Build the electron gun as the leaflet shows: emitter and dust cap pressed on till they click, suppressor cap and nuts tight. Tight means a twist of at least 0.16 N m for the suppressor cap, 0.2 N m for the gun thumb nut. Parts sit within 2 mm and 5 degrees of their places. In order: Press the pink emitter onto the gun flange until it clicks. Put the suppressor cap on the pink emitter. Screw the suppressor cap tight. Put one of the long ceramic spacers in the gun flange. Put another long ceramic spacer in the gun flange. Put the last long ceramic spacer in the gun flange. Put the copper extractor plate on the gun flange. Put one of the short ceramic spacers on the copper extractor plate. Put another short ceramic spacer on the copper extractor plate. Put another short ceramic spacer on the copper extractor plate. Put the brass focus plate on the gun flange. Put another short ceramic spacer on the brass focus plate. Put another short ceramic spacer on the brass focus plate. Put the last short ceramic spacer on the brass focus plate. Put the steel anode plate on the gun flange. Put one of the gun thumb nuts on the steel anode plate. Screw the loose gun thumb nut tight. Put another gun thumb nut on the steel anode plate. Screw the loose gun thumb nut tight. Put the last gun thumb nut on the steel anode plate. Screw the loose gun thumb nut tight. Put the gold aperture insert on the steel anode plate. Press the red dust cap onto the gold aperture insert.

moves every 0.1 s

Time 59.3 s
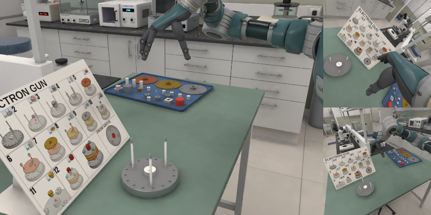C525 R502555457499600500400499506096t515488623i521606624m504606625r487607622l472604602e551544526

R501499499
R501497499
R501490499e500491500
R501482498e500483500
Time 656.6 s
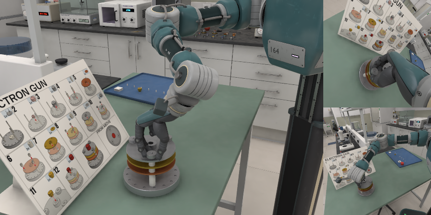C525 R492602410500600500416500554024t519526624i526564626m506565625r490542556l478541551e501537476

R503500500500469500500t497496500i499509498r500498506l500498505e491490520
R502499500500456501500t497499500i498508498m500503500r500499505l500499504
R501499500499450501500i498503500r500500503l500499506e487486537
R500500500499449500500i499499501r500500502
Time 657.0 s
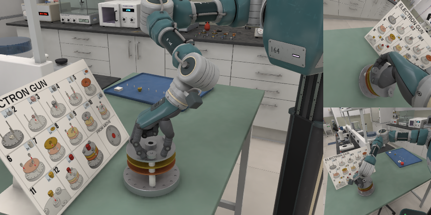C525 R493602410500600500400500492033t516523624i524572624m506570625r490541562l478539557e496532488

R500499500500449500500r500500502e491489541
R501499500499449501500r500500502
R502498499499449501500i500499500r500500502e495492540
R501498500499450500500r500500502
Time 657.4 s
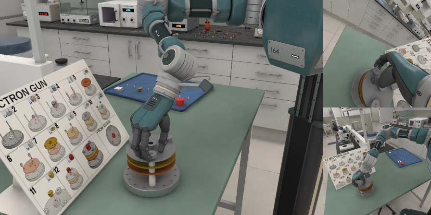C525 R493602410500600501434501425031t515524624i524570625m506570625r490541564l478539559e493528505

R501499499499458500500r500500502e500485518
R501501499499466500500
R501499499499470500500
R500499500499471500500
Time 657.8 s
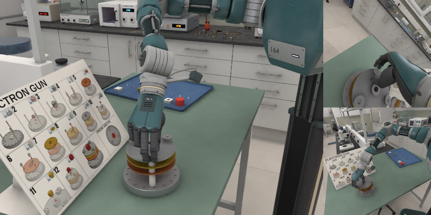C525 R493603410500600501481501402031t515524624i524570625m506570625r490541566l478539559e494523510

R499499500499472501500
R500499499499473501500e498528507
R501500499500472500500e499544506
R501500500500468500500e501551498
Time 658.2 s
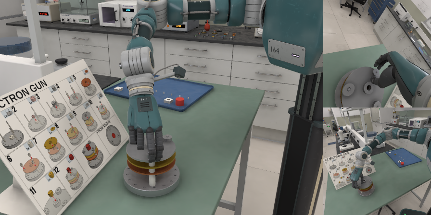C525 R492602410500600500523500403031t515524624i524570625m506570625r490541566l478539559e493533512

R501500501500463500500e503543487
R502501501500458501500
R502501499500453501500
R502501499500450501500
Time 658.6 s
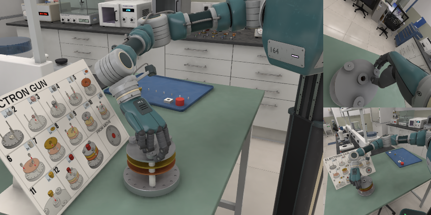C525 R492602410500600500578500438031t515524624i524570625m506570625r490541566l478539559e495546503

R502500499500449501500e511501447
R502499499500458500500
R502499499500478500500
hold
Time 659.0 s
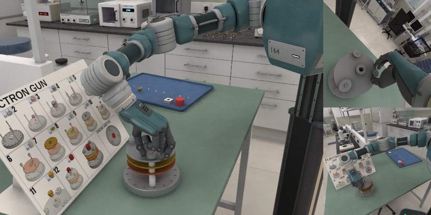C525 R493602410501600499598498481031t515524624i524570625m506570625r490541566l478539559e498547486

hold
R501500501501500501500
Rt500504500i500495500m500495500
R501500499501502501500
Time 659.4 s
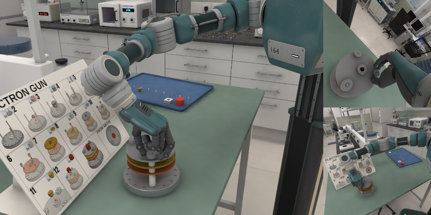C525 R492602410501600500598499481027t516525624i524567625m506567625r490541566l478539559e498547486

Rm500495500
R502499500500502500500t499499500i500495500m500495500
R502499500500503500500i500495500m500495500
R502500500500504500500i500495500m500495500
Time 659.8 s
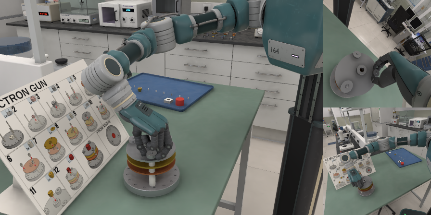C525 R493602410500600500597500476022t515525624i524561625m506562626r490541566l478539559e498547486

R501500500500507500500i500495500m500499499
R501500500500513500500i500495500e496498512
R501500500500523501500i500495500
R500499500500537501500t501506499i499498499m500496499
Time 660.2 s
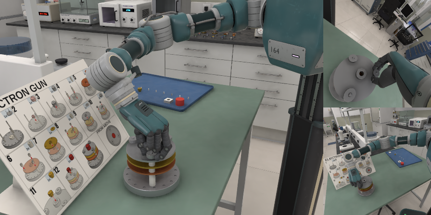C525 R493602410500600500587501451020t515525624i524557626m506562625r490541566l478539559e496546493

R500499500500547500500t501513498i499496498m500492498r500500497l501501498
R500499500499550500500t502518495i498493496m499489496l501501497e494492543
R500499499499547500500t501514496e495480533
R500499500499541499500r500500497l501500498
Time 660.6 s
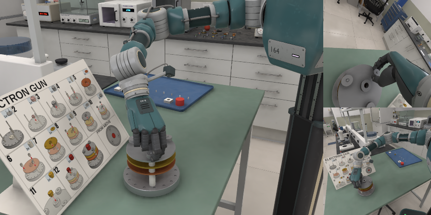C525 R493603410500600500534500406015t516531623i524558625m506563626r490541563l479540556e494542510

R500498500499536500500l500500498e498474515
R500498500500534500500r500500497l500500498
R500499501500532500500r500500497l500500498
R501499502500532500500
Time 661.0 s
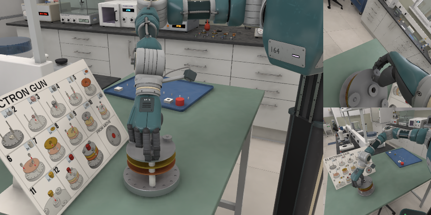C525 R493603410500600500485500401015t516531623i524558625m506563626r491541559l479540554e493532514

R501499502501534500500m500488495r499501497l500501498
R501499502501538500500
R501499502501543500500t500510497l500501498
R501499502501547500500e502524476
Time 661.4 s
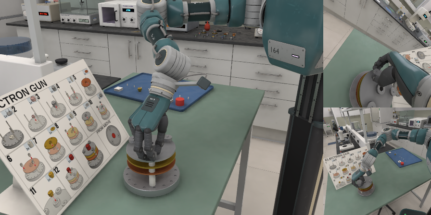C525 R492602409501600499432500426015t516532623i524559625m507564626r490541557l478541552e493534510

R501500503501550500500i498491497r500501499l500501499
R501500503501551500500e506513459
R502500503502552500500
R503500504502552499500e511511456
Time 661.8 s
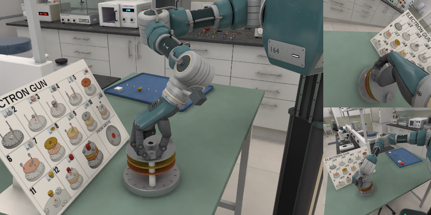C525 R492602409500600498400500494015t517531623i524559625m507563626r490542556l478542551e495542495

R503500504502552499500e514512456
R504500504502552499500e515500456
R505500504502550499500e515483457
R506499503502534499500t495511497r500501499e511483471
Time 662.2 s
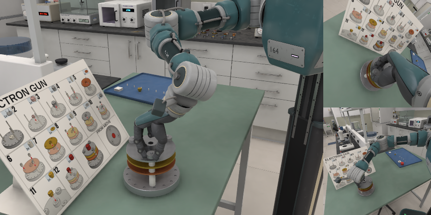C525 R491602410499600499422500562015t519531623i524559625m507562625r490542556l478542551e501540477

R506499503e505494488
R506499503501502499500e502500495
Re501501498
hold
Rt493512496m499490496
R502499501500500500500
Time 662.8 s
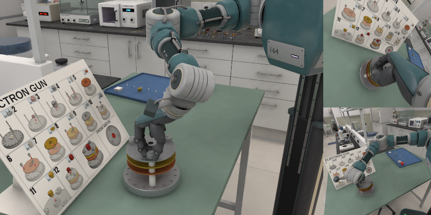C525 R491602410499600499425500566015t519530624i524559625m507561625r490543556l478542551e502538474

hold
hold
hold
R501499500500500500500
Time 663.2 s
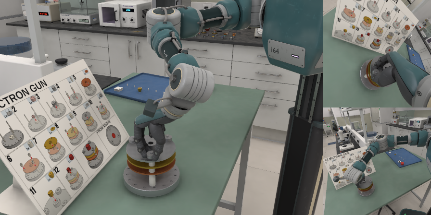C525 R491602409499600499425500567015t517530624i524558625m506561625r490543556l478542551e502538474

hold
R502499501t495513496i499494498
hold
hold
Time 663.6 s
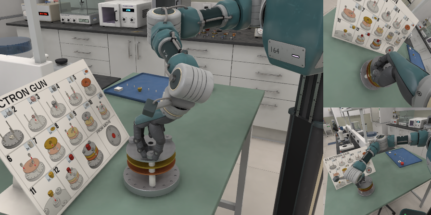C525 R491602409499600498426500567015t515529624i524557625m506561625r490543556l478542551e502539474

R501500500500500500500
hold
hold
hold
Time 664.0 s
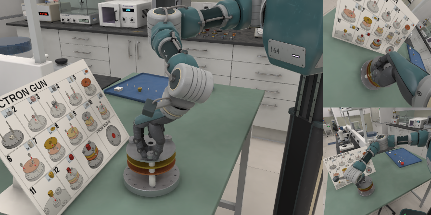C525 R490602409499600498426501567015t514529624i523557625m506561625r490543556l478542551e502539474

R506499502501499500500t498509498i499497499m500494498
R509499504502497499500t500502500i500499500m500498500e500493498
R509499503t500499500i500500499m500501500e500490499
R508499503501497499500t499498500i500500499e500492499
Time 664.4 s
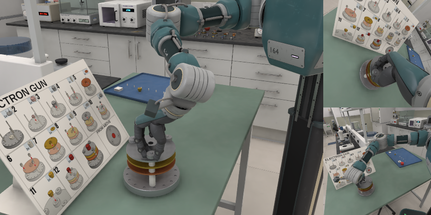C525 R491602410499600499424500565018t516528624i524560626m506562626r490543556l478542551e502536474

R506500502500496499500t499498499i499500499m500502499
R504500500500494500500t499497499i499499499m500502499
R503500500501489500500t500495500i499504499m500507500r500499502l500499501
R502500500500482500500t500497501i499506499r500497503l500500503
